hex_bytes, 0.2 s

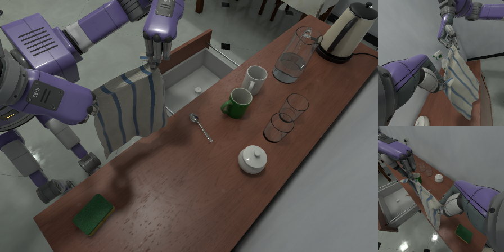R -171 370 270, -2 87 49, 95 18 -27, 0, tips 12 44 124, 20 52 126, 6 45 63, -10 43 56. L -49 369 388, -8 97 -21, 15 22 96, 0, tips 14 -37 125, 17 -51 125, 7 -45 63, -10 -43 56. Camera 1545, 7 85 52, 100 -8 0

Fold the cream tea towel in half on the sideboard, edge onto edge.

8846BB89194588C76AFFF8008008008008008008008008008008008009318D67E07B77BB78FFFF800800800800800800800800800800800800
